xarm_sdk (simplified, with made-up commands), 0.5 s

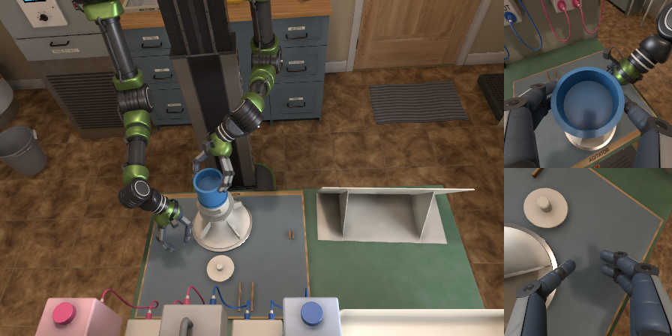R 563 -96 889, 46 11 -88, 54 -82 18, 36, tips 0 -27 145, 12 26 147, -12 26 147. L 462 35 1076, 68 -33 -65, -50 -86 -10, 83, tips 0 50 145, 12 -49 146, -12 -49 146. Base. Camera 1101 234 1983, -60 -6 -80, 2 100 -9
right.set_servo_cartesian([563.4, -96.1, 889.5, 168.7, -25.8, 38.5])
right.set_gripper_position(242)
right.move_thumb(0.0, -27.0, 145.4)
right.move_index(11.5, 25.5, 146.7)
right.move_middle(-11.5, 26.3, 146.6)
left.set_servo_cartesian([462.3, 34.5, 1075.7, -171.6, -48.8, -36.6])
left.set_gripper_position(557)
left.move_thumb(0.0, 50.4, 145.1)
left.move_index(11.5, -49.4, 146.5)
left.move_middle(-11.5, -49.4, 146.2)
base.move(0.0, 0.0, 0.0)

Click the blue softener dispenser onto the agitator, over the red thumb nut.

right.set_gripper_position(244)
right.move_thumb(0.0, -27.5, 145.6)
right.move_index(11.5, 26.0, 147.2)
right.move_middle(-11.5, 26.0, 147.2)
left.set_servo_cartesian([461.5, 34.7, 1068.4, -171.6, -48.7, -36.6])
left.set_gripper_position(457)
left.move_thumb(0.0, 24.0, 142.3)
left.move_index(11.5, -26.7, 144.6)
left.move_middle(-11.5, -26.7, 144.3)
base.move(-0.1, 0.2, 0.0)
